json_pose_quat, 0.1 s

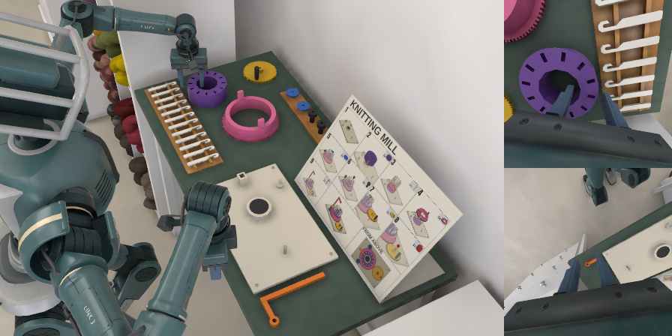R 304 -307 223, 0 1 -100, 23 97 1, 31. L 458 471 52, 1 0 -100, -95 31 -1, 52. Base. Camera 184 -861 1143, 23 63 -74, 94 -34 0
{"right": {"position": [0.304, -0.307, 0.223], "rotation": [0.002, -0.114, -0.993, -0.003], "gripper": 0.031}, "left": {"position": [0.458, 0.471, 0.052], "rotation": [0.003, -0.587, 0.810, -0.002], "gripper": 0.052}, "base": [0.000, 0.000, 0.000]}

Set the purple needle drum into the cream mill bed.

{"right": {"position": [0.304, -0.308, 0.223]}, "left": {"position": [0.458, 0.471, 0.038]}}
